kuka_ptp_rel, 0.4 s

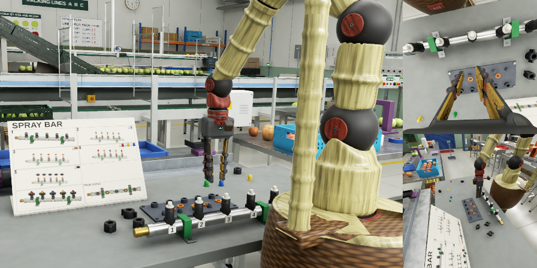R joints -13 -3 38 110 -1 35 22, 443 93 985, -1 -1 -100, 13 99 -1, 31. Torso joints 265. Base. Camera -601 763 1337, 85 -50 -18, -50 -87 4

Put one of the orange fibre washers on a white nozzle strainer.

PTP_REL {A1 -7.14, A2 10.03, A3 -0.74, A4 -10.11, A5 0.21, A6 0.86, A7 10.44}
